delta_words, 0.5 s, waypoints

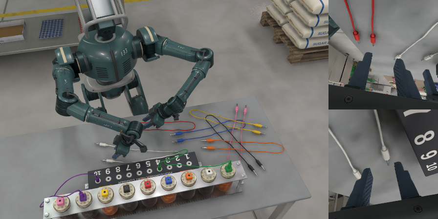R -228 1152 728, -49 87 4, -10 -1 -99, 36. L -101 1126 876, -70 71 6, -9 0 -100, 36. Base. Camera 2050, 0 76 65, 100 1 0

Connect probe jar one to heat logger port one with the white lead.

R left 32 down 49 near 3 tipaway 0 L near 1 tipaway 0 B500500500
